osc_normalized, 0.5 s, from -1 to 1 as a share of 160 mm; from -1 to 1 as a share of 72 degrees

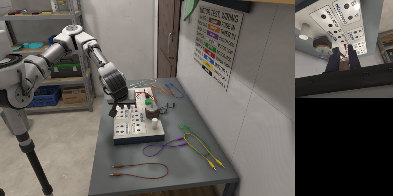R 603 131 184, 12 57 -81, -98 17 -3, 20. Base. Camera 619 -591 636, 10 86 -50, 99 -12 -1

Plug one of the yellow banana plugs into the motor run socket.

[0.000, 0.000, 0.000, 0.000, 0.000, 0.000, 0.64, -0.018, -0.073, 0.000]
